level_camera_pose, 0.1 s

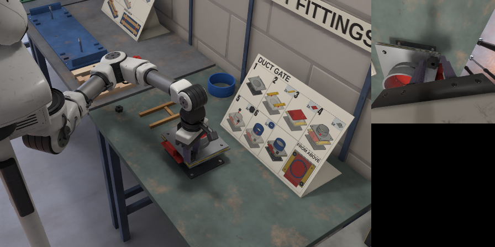R 24 928 941, 0 100 0, -56 0 -83, 39. Base. Camera 1030, 0 65 76, 100 -1 0
R506732485500600500444500417039 B500500500

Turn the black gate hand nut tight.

R506732485500600500463500407039
